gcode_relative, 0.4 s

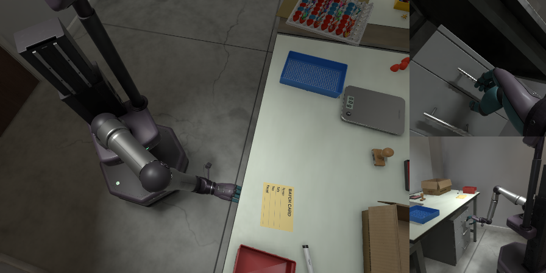R 521 386 182, 53 57 -63, 42 46 78, 34, tips 15 21 124, 21 71 125, 4 68 123, -12 72 121, -28 75 109. Camera 648 192 1278, -39 15 -91, 48 88 -6

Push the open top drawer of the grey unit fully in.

G91 G1 X-15.4 Y-12.6 Z-42.9 A0.3 B0.1 C-1.0 S40.4
M100 (index) 0.0 -0.2 0.2
M100 (middle) 0.0 2.2 0.8
M100 (ring) 0.2 -0.6 -0.4
